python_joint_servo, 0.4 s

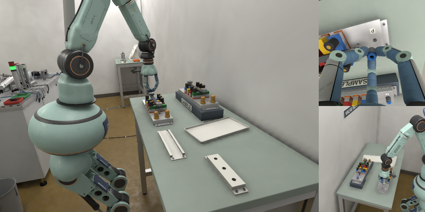R joints -27 16 126 -8 31 -11, 324 171 91, 0 -1 -100, 70 71 -1, 14, tips 0 -15 146, 13 8 146, -13 7 146. Torso joints 267. Base. Camera 125 -886 390, 22 91 -35, 97 -25 -4
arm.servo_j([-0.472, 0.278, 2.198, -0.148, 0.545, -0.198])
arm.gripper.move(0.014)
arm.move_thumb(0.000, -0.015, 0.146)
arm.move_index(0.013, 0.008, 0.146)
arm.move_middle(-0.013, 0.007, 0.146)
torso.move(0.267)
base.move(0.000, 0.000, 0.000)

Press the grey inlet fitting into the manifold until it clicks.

arm.servo_j([-0.477, 0.362, 2.201, -0.155, 0.455, -0.233])
arm.gripper.move(0.000)
arm.move_thumb(0.000, 0.000, 0.138)
arm.move_index(-0.005, -0.004, 0.135)
arm.move_middle(0.005, -0.004, 0.135)
